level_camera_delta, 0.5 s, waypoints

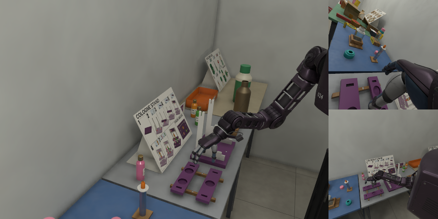R 191 663 957, -13 98 -13, -92 -17 -35, 74, tips 13 -4 105, 20 83 106, 5 82 105, -8 34 55, -18 33 50. Base. Camera 816, 2 42 91, 100 -4 0

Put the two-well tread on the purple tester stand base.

R472528523473560485499t500500500i500500500m500500500r500500500l500500500 B500500500
